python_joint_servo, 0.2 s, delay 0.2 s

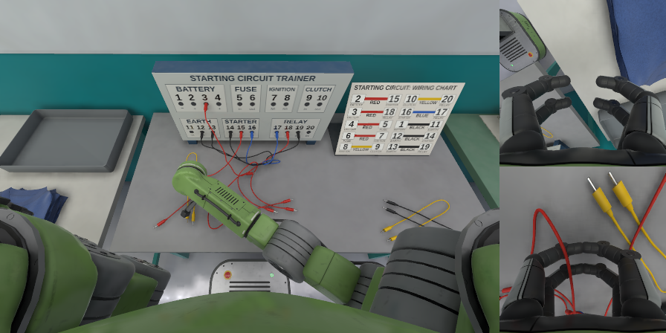R joints -54 -9 69 33 33 -113 36, 358 150 848, 6 -4 -100, 58 82 0, 0, tips 18 -4 131, 18 5 132, -18 5 132, -18 -5 132. L joints 71 3 71 36 129 142 -62, 252 643 976, 6 -4 -100, 45 89 -1, 33, tips 19 25 131, 18 -24 131, -18 -24 131, -18 24 131. Torso joints 756. Base. Head 0 60. Camera 99 3 1586, 50 0 -87, 0 -100 0
right.servo_j([-0.937, -0.165, 1.200, 0.581, 0.574, -1.972, 0.623])
right.gripper.move(0.000)
right.move_thumb(0.018, -0.004, 0.131)
right.move_index(0.018, 0.005, 0.132)
right.move_middle(-0.018, 0.005, 0.132)
right.move_ring(-0.018, -0.005, 0.132)
left.servo_j([1.243, 0.044, 1.240, 0.626, 2.248, 2.485, -1.086])
left.gripper.move(0.033)
left.move_thumb(0.019, 0.025, 0.131)
left.move_index(0.018, -0.024, 0.131)
left.move_middle(-0.018, -0.024, 0.131)
left.move_ring(-0.018, 0.024, 0.131)
torso.move(0.756)
base.move(0.000, 0.000, 0.000)
head.move(0.001, 1.047)

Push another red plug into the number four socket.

right.servo_j([-0.939, -0.160, 1.199, 0.577, 0.574, -1.972, 0.625])
right.move_thumb(0.018, 0.015, 0.115)
right.move_index(0.018, -0.026, 0.106)
right.move_middle(-0.018, -0.025, 0.106)
right.move_ring(-0.018, 0.025, 0.106)
